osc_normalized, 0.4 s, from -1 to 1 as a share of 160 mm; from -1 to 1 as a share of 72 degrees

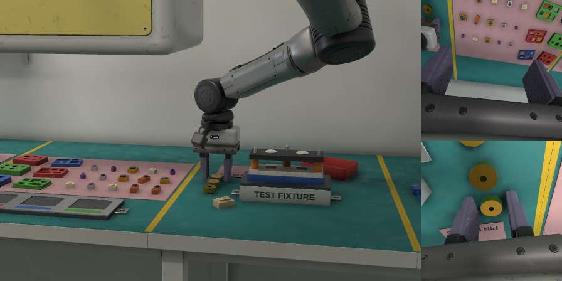R 534 -89 20, -1 0 -100, 1 100 0, 37. L 448 107 295, 0 0 -100, 0 100 0, 94. Base. Camera -658 -294 369, 96 18 -22, 18 -98 0

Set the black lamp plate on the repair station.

[-0.004, -0.021, 0.259, 0.000, -0.001, 0.020, -0.32, 0.000, 0.000, 0.000, 0.000, 0.000, 0.000, -1.00, 0.000, 0.000, 0.000]
